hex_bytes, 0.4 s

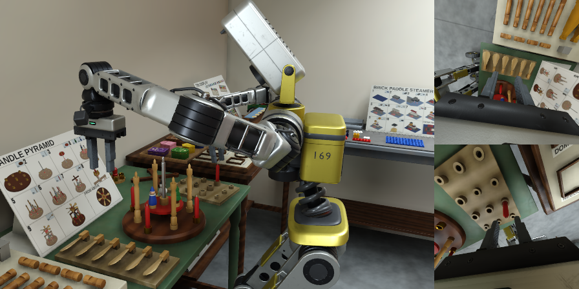R 13 517 1511, 16 98 -13, 66 0 75, 33. L -263 333 912, 0 100 0, -92 0 38, 36. Base. Camera 642, 1 29 96, 100 -2 0

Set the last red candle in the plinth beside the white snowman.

82A8028C9822804816B2F800800800800800800ACD800800800
